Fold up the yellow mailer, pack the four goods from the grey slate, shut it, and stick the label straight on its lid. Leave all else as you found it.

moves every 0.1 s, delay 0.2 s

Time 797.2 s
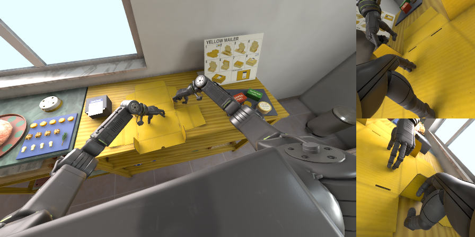C558 R501647371484599495402484513016t514519591i514560592m505537562r492534555l482533550e565598308 L465654345502600502414503450081t513511603i520411604m506410604r492467555l482467550e415602267 E483558

R550500487e543498483 Lm500502504
R554501480e548497477 Lt500499500
R552503474500500502500
R549505471499500504500 Lm499502503
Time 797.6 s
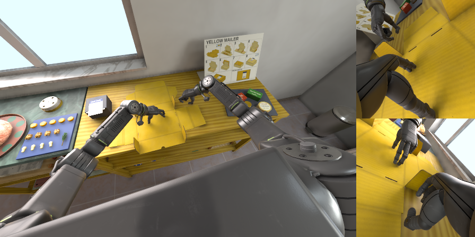C558 R512647369484599496402484513016t514519591i514560592m505537562r492534555l482533550e573598305 L465654345502600502413503450081t513511603i520411604m506410605r492467555l482467550e415602267 E483558

R541510473498500507500 Lt500499500
R528515478496500511500 Lt500498500
R515520486496500511500 Lm499503502
R505523493 Lt501496501m499504502
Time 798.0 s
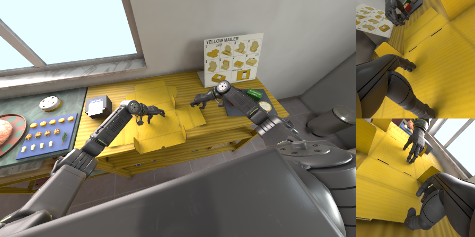C558 R529648360480598496403481513016t514519591i514560592m505537562r492534555l482533550e588597295 L465654345502600503414503450081t513510603i520411604m505409606r492467555l482467550e415602267 E483558

R500521497
hold
hold
Lm500505503
